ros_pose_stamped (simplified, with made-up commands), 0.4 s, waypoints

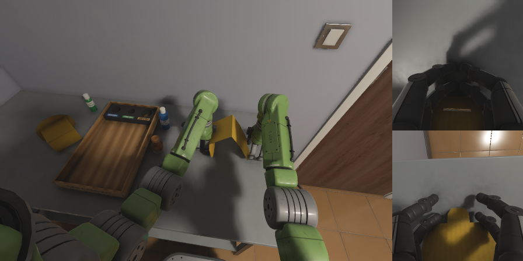R 577 -173 26, 0 1 -100, -100 1 0, 60, tips 18 -38 147, 18 38 147, -18 38 147, -18 -38 146. L 579 45 15, 0 0 -100, 100 -2 0, 7, tips 18 11 147, 18 -12 146, -18 -11 147, -18 12 147. Base. Camera 110 10 670, 64 9 -76, 14 -99 0
right_pose: {position: {x: 0.5770, y: -0.1728, z: 0.0256}, orientation: {x: -0.702, y: 0.712, z: 0.004, w: 0.003}}
right_gripper: {position: 0.0601}
right_thumb: {thumb_x: 0.0184, thumb_y: -0.0382, thumb_z: 0.1466}
right_index: {index_x: 0.0184, index_y: 0.0379, index_z: 0.1467}
right_middle: {middle_x: -0.0184, middle_y: 0.0382, middle_z: 0.1468}
right_ring: {ring_x: -0.0184, ring_y: -0.0376, ring_z: 0.1461}
left_pose: {position: {x: 0.5790, y: 0.0453, z: 0.0147}, orientation: {x: 0.713, y: 0.701, z: -0.001, w: 0.000}}
left_gripper: {position: 0.0068}
left_thumb: {thumb_x: 0.0183, thumb_y: 0.0113, thumb_z: 0.1465}
left_index: {index_x: 0.0184, index_y: -0.0115, index_z: 0.1463}
left_middle: {middle_x: -0.0184, middle_y: -0.0108, middle_z: 0.1465}
left_ring: {ring_x: -0.0184, ring_y: 0.0120, ring_z: 0.1465}
base: {forward: 0.0000, left: 0.0000, turn_left: 0.000}

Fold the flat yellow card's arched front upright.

right_pose: {position: {x: 0.5775, y: -0.1708, z: 0.0242}, orientation: {x: -0.701, y: 0.712, z: 0.030, w: 0.029}}
right_gripper: {position: 0.0602}
right_thumb: {thumb_x: 0.0184, thumb_y: -0.0384, thumb_z: 0.1468}
right_index: {index_x: 0.0184, index_y: 0.0378, index_z: 0.1468}
right_middle: {middle_x: -0.0184, middle_y: 0.0376, middle_z: 0.1469}
right_ring: {ring_x: -0.0184, ring_y: -0.0378, ring_z: 0.1460}
left_pose: {position: {x: 0.5785, y: 0.0451, z: 0.0126}, orientation: {x: 0.713, y: 0.701, z: -0.002, w: -0.002}}
left_gripper: {position: 0.0074}
left_thumb: {thumb_x: 0.0179, thumb_y: 0.0116, thumb_z: 0.1472}
left_index: {index_x: 0.0184, index_y: -0.0117, index_z: 0.1464}
left_middle: {middle_x: -0.0184, middle_y: -0.0119, middle_z: 0.1465}
left_ring: {ring_x: -0.0184, ring_y: 0.0126, ring_z: 0.1474}
base: {forward: 0.0000, left: -0.0001, turn_left: 0.000}
